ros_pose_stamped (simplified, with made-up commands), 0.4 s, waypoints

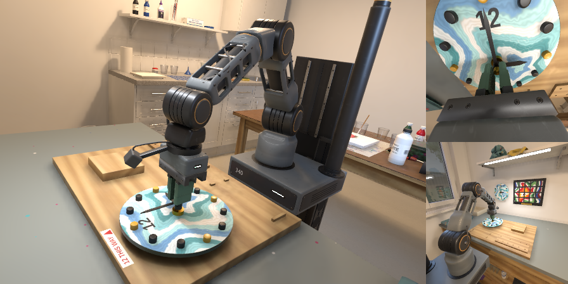R 561 120 92, 0 0 -100, 0 -100 0, 12. Base. Camera 858 517 393, -64 -69 -33, -75 65 12
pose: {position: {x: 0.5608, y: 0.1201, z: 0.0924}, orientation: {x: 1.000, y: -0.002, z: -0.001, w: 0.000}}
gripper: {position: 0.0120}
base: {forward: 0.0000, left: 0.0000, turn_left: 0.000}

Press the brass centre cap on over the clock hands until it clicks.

pose: {position: {x: 0.5609, y: 0.1202, z: 0.0903}, orientation: {x: 1.000, y: -0.003, z: -0.001, w: 0.000}}
gripper: {position: 0.0260}
